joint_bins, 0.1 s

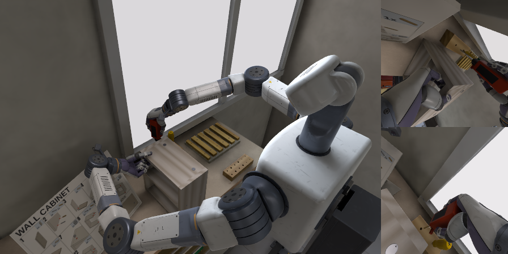R joints 91 14 -104 75 63 -51 54, 678 17 255, 3 0 -100, 94 34 3, 36, tips 16 18 124, 20 69 125, 3 68 125, -12 62 121, -28 64 109. L joints 48 36 -47 63 119 -86 84, 569 132 249, -27 -94 20, -3 21 98, 11, tips 15 -32 124, 24 -59 126, 7 -58 125, -10 -43 56, -22 -41 51. Torso joints 914. Base. Camera -71 545 1031, 54 -55 -64, -69 -73 4

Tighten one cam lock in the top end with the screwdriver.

131 131 134 127 143 128 103 56 128 128 128 128 128 128 128 128 128 128 128 128 128 128 128 127 127 128 126 128 128 126 0 128 128 128 128 128 128 128 128 128 128 128 128 128 128 128 131 128 128 128
